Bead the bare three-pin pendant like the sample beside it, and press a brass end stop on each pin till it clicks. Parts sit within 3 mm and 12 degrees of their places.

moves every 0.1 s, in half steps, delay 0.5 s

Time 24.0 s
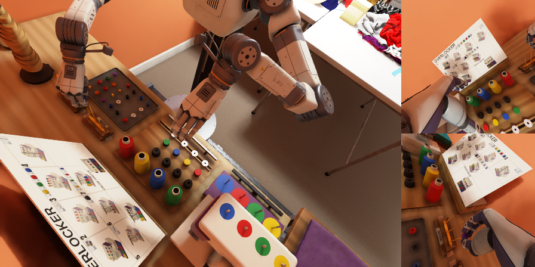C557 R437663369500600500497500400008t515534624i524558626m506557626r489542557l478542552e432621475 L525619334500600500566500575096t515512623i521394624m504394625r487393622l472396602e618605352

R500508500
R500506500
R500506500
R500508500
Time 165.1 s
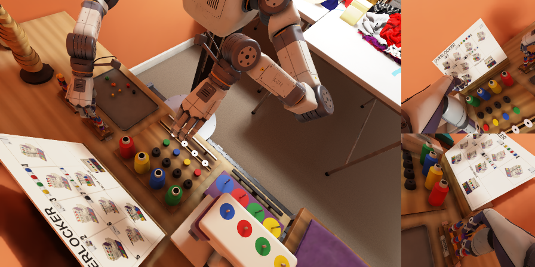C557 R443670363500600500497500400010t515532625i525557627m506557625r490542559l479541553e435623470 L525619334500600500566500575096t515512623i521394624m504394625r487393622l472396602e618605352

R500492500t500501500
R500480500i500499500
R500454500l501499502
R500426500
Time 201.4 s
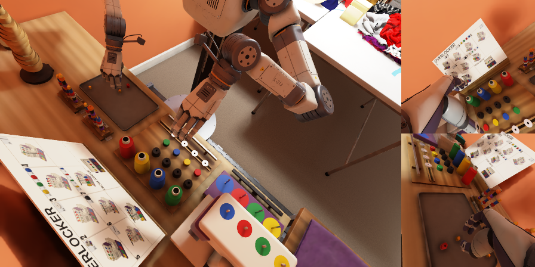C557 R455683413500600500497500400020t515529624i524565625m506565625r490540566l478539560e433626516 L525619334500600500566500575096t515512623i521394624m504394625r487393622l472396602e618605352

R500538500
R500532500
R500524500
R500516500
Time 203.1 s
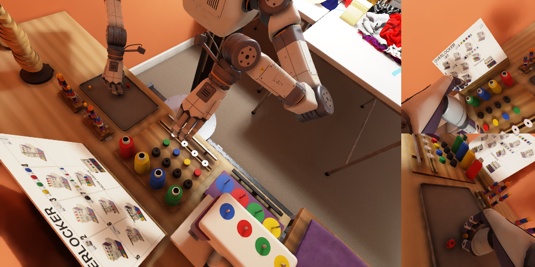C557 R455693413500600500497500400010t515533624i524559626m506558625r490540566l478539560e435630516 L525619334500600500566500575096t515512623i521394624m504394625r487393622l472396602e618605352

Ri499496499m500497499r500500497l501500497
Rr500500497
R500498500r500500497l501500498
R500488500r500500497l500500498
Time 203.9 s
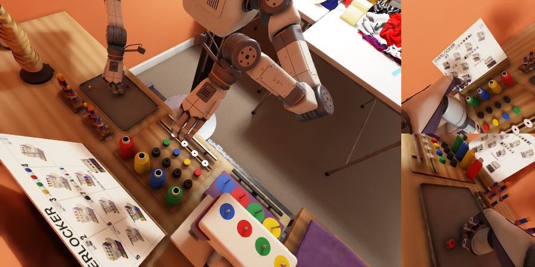C557 R455693413500600500497500400004t515535624i524555626m506554626r490540562l479539556e435630516 L525619334500600500566500575096t515512623i521394624m504394625r487393622l472396602e618605352

R504420428r500501499l500501499
R507432404
R506438398
R506440396
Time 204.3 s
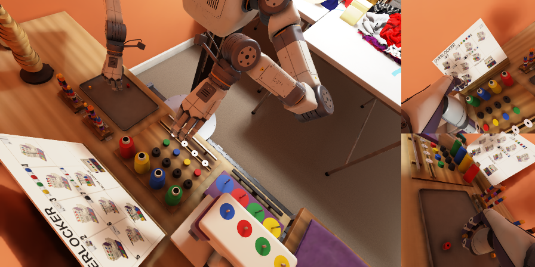C557 R455687412500600500497500400004t515535624i524555626m506554626r490540560l479539554e434628516 L525619334500600500566500575096t515512623i521394624m504394625r487393622l472396602e618605352

R506440396
R506442396
R502444395
R486456395
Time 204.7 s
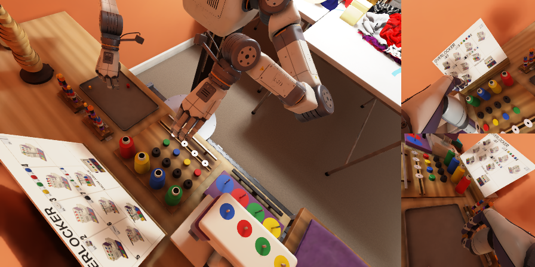C557 R456670398500600500497500400004t515535624i524555626m506554626r490542558l478540553e431626504 L525620334500600500566500575096t515512623i521394624m504394625r487393622l472396602e618604352

R467472401500500502500
R460512424
R464546451
R477558477
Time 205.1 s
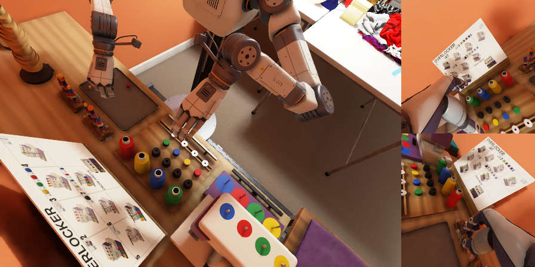C557 R457658377501600500497500400004t515535624i524555626m506554626r490542558l478540553e432624482 L525619334500600500566500575096t515512623i521394624m504394625r487393622l472396602e618604352

R489546492
R498526500
hold
hold
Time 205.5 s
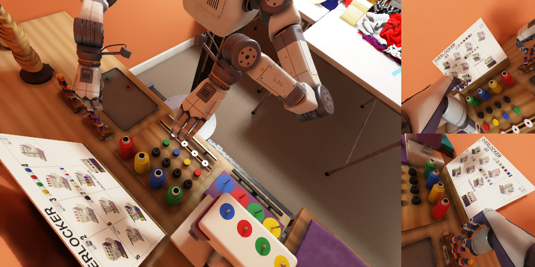C557 R451656360500600501497501400004t515535624i524555626m506554626r490542558l478540553e436619465 L525620334500600500566500575096t515512623i521394624m504394625r487393622l472396602e618604352

hold
hold
R500504500
R502508500
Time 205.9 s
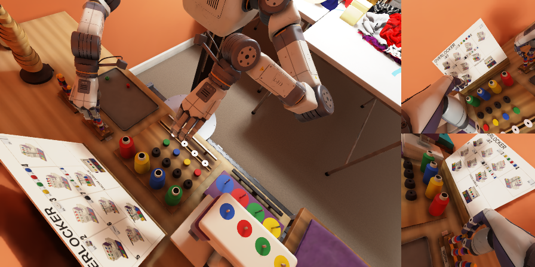C557 R449663358500600500497500400004t515535624i524555626m506554626r490542558l478540553e438622463 L525619334500600500566500575096t515512623i521394624m504394625r487393622l472396602e618604352

R502510500
R500508500
R500506500
R500506500
R500506500
R500506500
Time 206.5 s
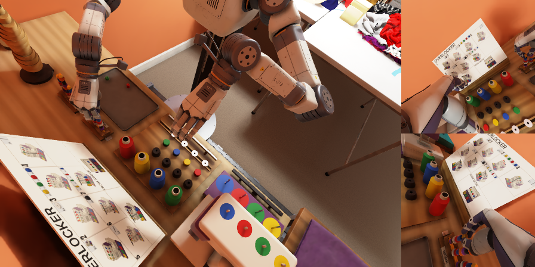C557 R449664358500600500497500400004t515535624i524555626m506554626r490542558l478540553e438622463 L525619334500600500566500575096t515512623i521394624m504394625r487393622l472396602e618604352

hold
R500500500
hold
hold
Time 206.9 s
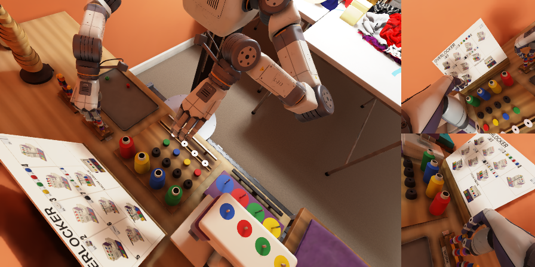C557 R449666358500600500497500400004t515535624i524555626m506554626r490542558l478540553e439623463 L525619334500600500566500575096t515512623i521394624m504394625r487393622l472396602e618604352

hold
hold
hold
hold
Rt501504499i499498499m500498499
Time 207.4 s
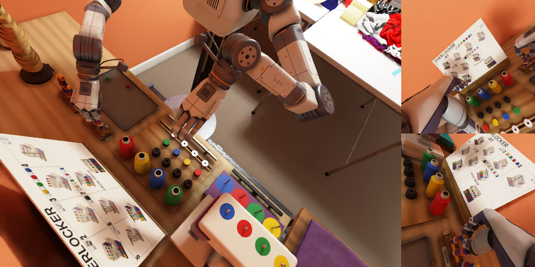C557 R449666358500600500497500400004t515535624i524555626m506554626r490542558l478540553e439623463 L525619334500600500566500575096t515512623i521394624m504394625r487393622l472396602e618604352

Rt501500500i500500501m500499500
Rt500498500i500502500m500502500
Rt500496500i500504500m500505500
Rt500493500i500509499m500510500r500500502l500500502
Rt500495500m500509500r500499504l500500503
Rt500499500i500504500m500505500l500500503
Rm500501500r500500504l500500503
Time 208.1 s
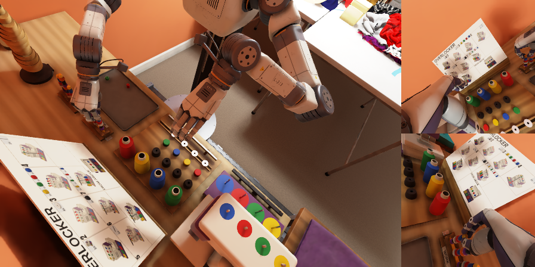C557 R449666358500600500497500400005t515535624i524556626m506554626r490542558l478540553e439623463 L525619334500600500566500575096t515512623i521394624m504394625r487393622l472396602e618604352

R500494500
R500488500r500500502l500500502
R500480502r500500502
R499476504
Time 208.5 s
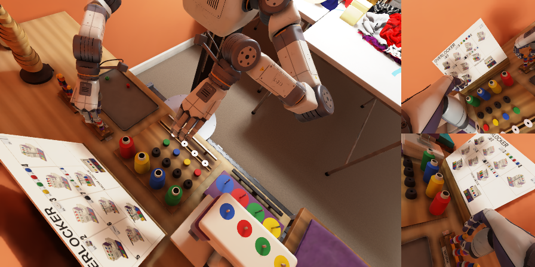C557 R449666358500600500497500400020t515528624i524563625m506563626r490541560l478540555e439623463 L525619334500600500566500575096t515512623i521394624m504394625r487393622l472396602e618604352

R499478504r500499502l501499502
hold
Rl501499501
hold
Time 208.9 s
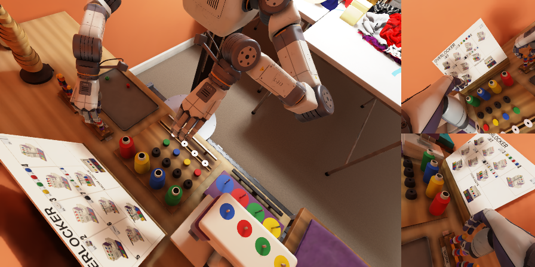C557 R449665358500600500497500400020t515529624i524564626m506564626r490541563l478540557e439623463 L525619334500600500566500575096t515512623i521394624m504394625r487393622l472396602e618604352

hold
Rt500505500i499493500m500494500
hold
Rt500505500i500493500m500494500
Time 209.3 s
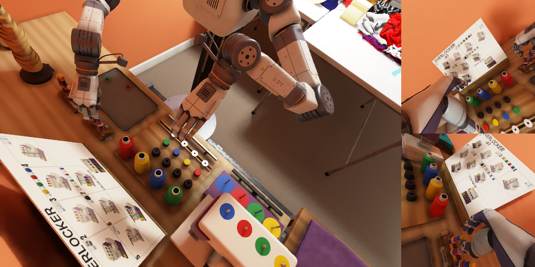C557 R449661358500600500497500400020t515530624i524564626m506564626r490540566l478540559e438621464 L525619334500600500566500575096t515512623i521394624m504394625r487393622l472396602e618604352

Rt500504500i500493499m500494499
Rt500504500i500493500m500494500
Rt500504500m500495500
Rt500505500m500496500
Rt500505500
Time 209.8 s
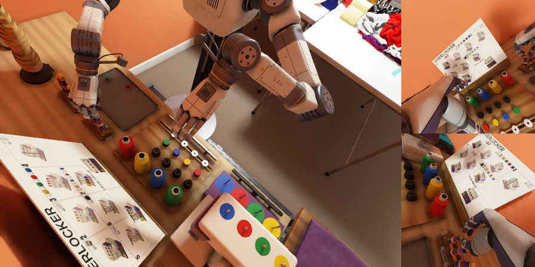C557 R449661358500600500497500400010t515534624i523558626m506559626r490540566l479539560e438621464 L525619334500600500566500575096t515512623i521394624m504394625r487393622l472396602e618604352

Rt500502499i500498499m500498499
Rt500506498i499497499m500496499r500500499l500500499
Rm500497499r500500497l500500497
Rt501505498
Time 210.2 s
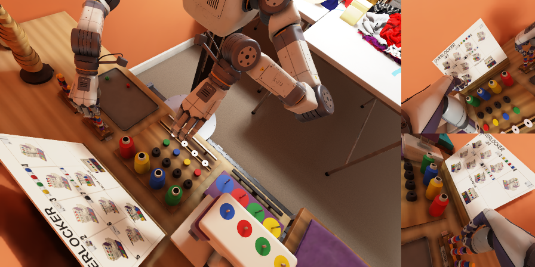C557 R449661358500600500497500400000t515538624i524551626m506552626r490540566l479539560e438621464 L525619334500600500566500575096t515512623i521394624m504394625r487393622l472396602e618604352

Rt501504499r500500497l500500497
Ri500499499r500501498l500501498
R498500498
R498504498r499501499
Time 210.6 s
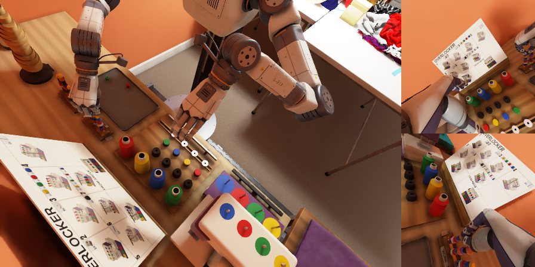C557 R449661358500600500497500400000t515540624i523549625m506550625r490540566l479539560e438621464 L525619334500600500566500575096t515512623i521394624m504394625r487393622l472396602e618604352

R498510498m500499499
R500512498t501504499i500501500
R500512500l500500501
R500512500r500500501
R500512502
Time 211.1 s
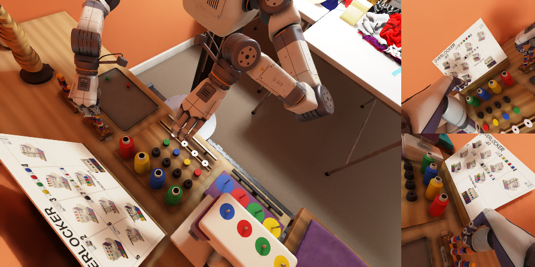C557 R449661358500600500497500400000t515540625i523548625m506550625r491541562l479540556e438621463 L525619334500600500566500575096t515512623i521394624m504394625r487393622l472396602e618604352

R500514502t501505498i500497499m499498499r501500500l501500500
R497516504t501508497i500496499m499497499r500500499
R497518504l501500499
R497520504
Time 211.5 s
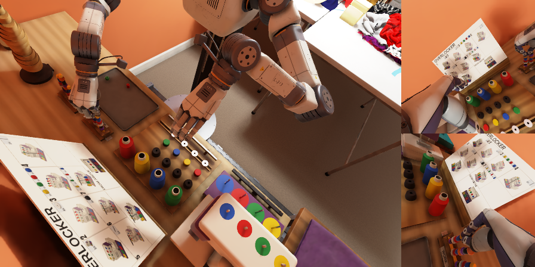C557 R449663358500600500497500400000t515539625i523548625m507550625r490541561l478540556e438622463 L525619334500600500566500575096t515512623i521394624m504394625r487393622l472396602e618604352

R497522504
R497524504
R497528504
R497528504
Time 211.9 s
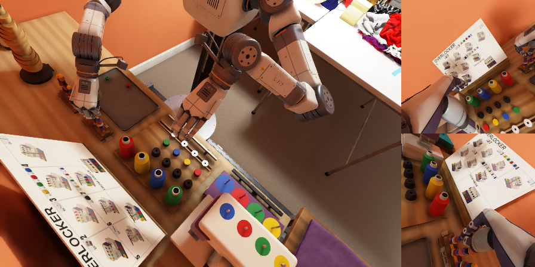C557 R449664358500600499497499400000t514540624i524547625m506549624r490541562l479540556e438623464 L525619334500600500566500575096t515512623i521394624m504394625r487393622l472396602e618604352

hold
hold
R497530504
R498530502
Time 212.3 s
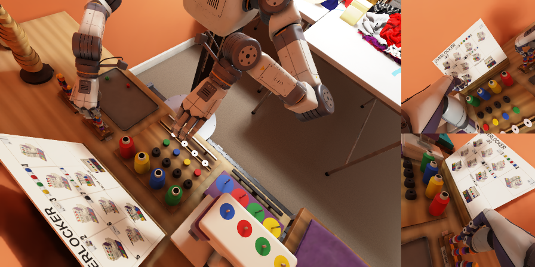C557 R449665358500600499497499400000t515541624i525548625m506548624r490541561l479540555e438623464 L525619335500600500566500575096t515512623i521394624m504394625r487393622l472396602e618604352

Rt501508498i499500500
Rt502510497i499501500m500498499r500501499l500500499
Rt502510497i499500499r500501498
Rt502511496i499499499m500496498l500501498
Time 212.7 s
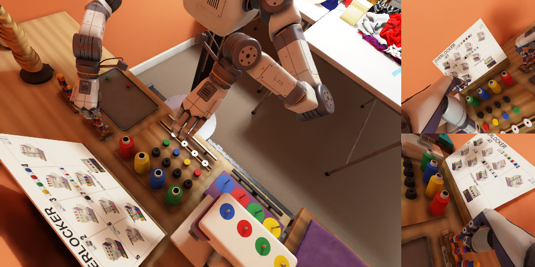C557 R449666358500600499497499400000t515541624i525547625m505547624r490541561l479540555e439623464 L525619335500600500566500575096t515512623i521394624m504394625r487393622l472396602e618604352

R500510500t503512496i499498499r500501498
Rt503513495m500495497r500501498l500501498
Rt502509497i499499500m500496498r500501497l500501498
R500502498t501502499i500502501m500499500
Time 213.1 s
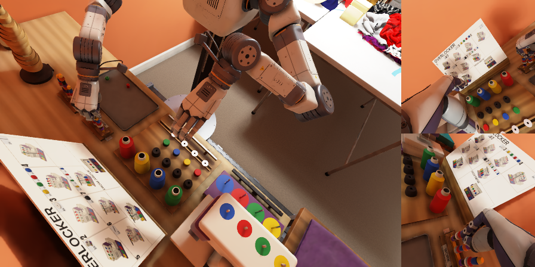C557 R448668359500600500497500400000t514541624i524546624m506549625r490541561l479540555e439624465 L525619334500600500566500575096t515512623i521394624m504394625r487393622l472396602e618604352

R501488496r500500501l501499500
R501472494i501502500r500499502l501499502
R503458492m500499499r500499503
R503462494l500499502
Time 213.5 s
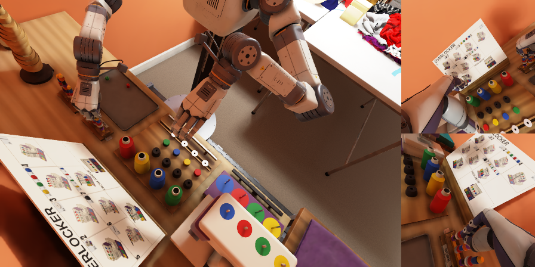C557 R449668359500600499497499400000t514542624i523546624m506549625r490542558l478541553e439624465 L525619335500600500566500575096t515512623i521394624m504394625r487393622l472396602e618604352

R502480498
hold
hold
R500500500i499499500
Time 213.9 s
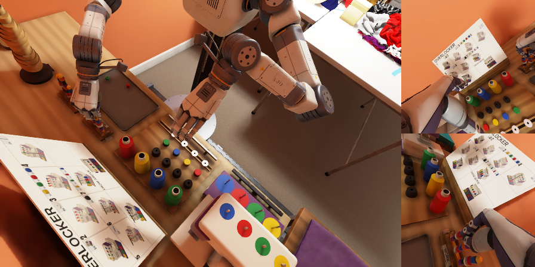C557 R449667359500600500497500400000t514541624i523547625m506550625r490542557l478541552e439623464 L525619334500600500566500575096t515512623i521394624m504394625r487393622l472396602e618604352

hold
Rr500500501
hold
hold
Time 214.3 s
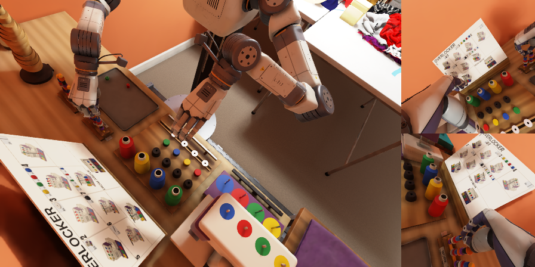C557 R449661358500600500497500400000t514542623i524550625m506550625r490542560l478540554e438622463 L525619334500600500566500575096t515512623i521394624m504394625r487393622l472396602e618604352

hold
hold
hold
hold
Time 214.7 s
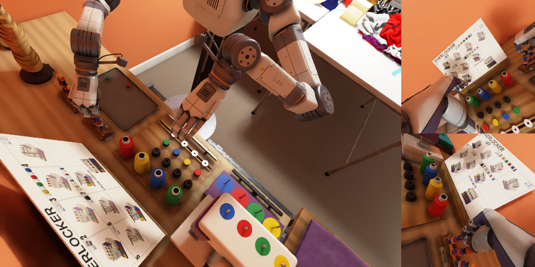C557 R449661358500600500497500400000t514542623i524550625m506550625r490542560l478540554e438622463 L525619334500600500566500575096t515512623i521394624m504394625r487393622l472396602e618604352

hold
hold
hold
hold
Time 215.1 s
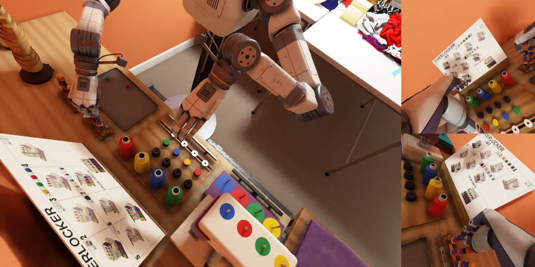C557 R449661358500600500497500400000t514542623i524550625m506550625r490542561l478540554e438622463 L525619334500600500566500575096t515512623i521394624m504394625r487393622l472396602e618604352

hold
hold
hold
hold
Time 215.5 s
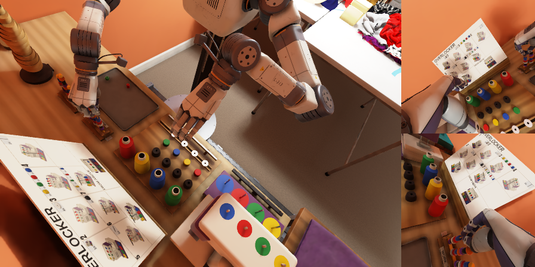C557 R449661358500600500497500400000t514542623i524550625m506550625r490542561l478540554e438622463 L525619334500600500566500575096t515512623i521394624m504394625r487393622l472396602e618604352

hold
hold
hold
hold
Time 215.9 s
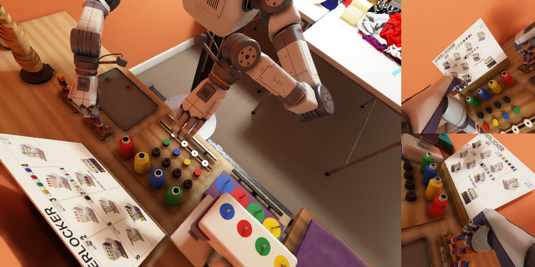C557 R449661358500600500497500400000t514542623i524550625m506550625r490542561l478540554e438622463 L525619334500600500566500575096t515512623i521394624m504394625r487393622l472396602e618604352

hold
hold
hold
hold
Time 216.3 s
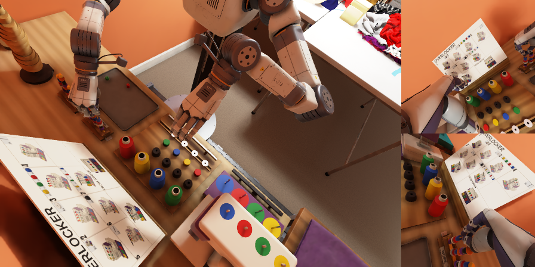C557 R449661358500600500497500400000t514542623i524550625m506550625r490542561l478540554e438622463 L525619334500600500566500575096t515512623i521394624m504394625r487393622l472396602e618604352

hold
hold
hold
hold
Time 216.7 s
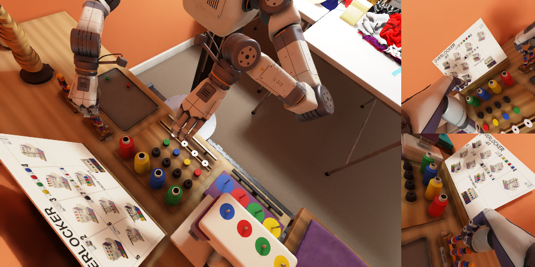C557 R449661358500600500497500400000t514542623i524550625m506550625r490542561l478540554e438622463 L525619334500600500566500575096t515512623i521394624m504394625r487393622l472396602e618604352

hold
hold
hold
hold
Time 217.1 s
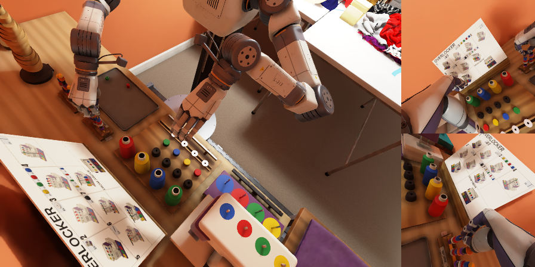C557 R449661358500600500497500400000t514542623i524550625m506550625r490542561l478540554e438622463 L525619334500600500566500575096t515512623i521394624m504394625r487393622l472396602e618604352

R500486500t500502500l501500501
R502472502t500496500i501505500m501505500r500500502l501500502
R516454518t500490500i501512501m501512500r500498503l501499503
R529450540t500488501i500514501m501514501r500499504
